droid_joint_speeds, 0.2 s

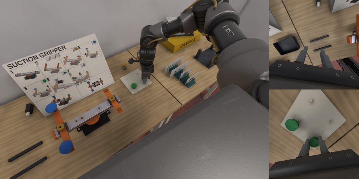R joints 90 40 -123 95 -58 -3 85, 512 -340 893, 0 0 -100, 86 -51 0, 29. L joints 118 51 -128 116 -69 8 -58, 460 380 1056, 0 0 -100, -47 -88 0, 43. Torso joints 834. Base. Head -30 56. Camera 112 -36 1518, 48 -28 -83, -50 -86 0

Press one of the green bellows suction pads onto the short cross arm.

[0.21, 0.05, 0.09, 0.27, -0.22, 0.04, 0.19, 0.78, 0.00, 0.01, 0.00, 0.01, 0.00, 0.00, 0.00, 0.61, 0.000, 0.000, 0.000, 0.00, 0.00, 0.00]
